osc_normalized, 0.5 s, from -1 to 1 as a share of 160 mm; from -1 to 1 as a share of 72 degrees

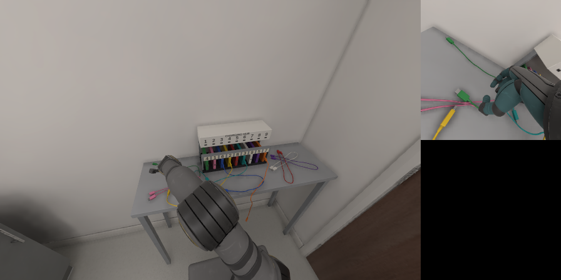R 524 213 934, 4 12 -99, 94 -35 -1, 13, tips 15 21 90, 14 57 92, 5 36 62. Base. Camera 25 142 1504, 79 -17 -59, -21 -98 0

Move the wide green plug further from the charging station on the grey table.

[0.009, 0.041, -0.005, 0.004, -0.001, -0.001, 0.68, 0.000, 0.000, 0.000, 0.000, 0.000, 0.000, 0.000, 0.000, 0.000, 0.000, 0.000, 0.000]
